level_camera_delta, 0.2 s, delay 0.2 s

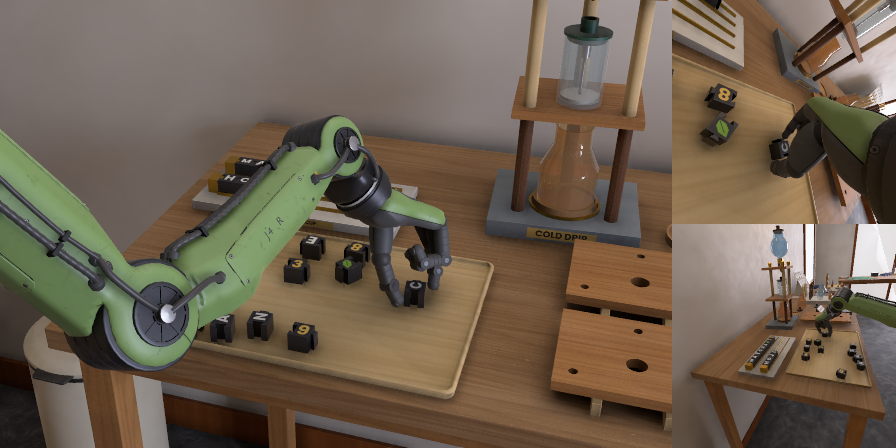R 92 572 870, 17 96 -22, 80 0 60, 26, tips 15 19 124, 15 75 126, 7 44 74, -10 40 66. Base. Camera 596, 0 49 87, 100 0 0

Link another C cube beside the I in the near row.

R499500501477444472501t500500500m500500500r500500500 B500500500
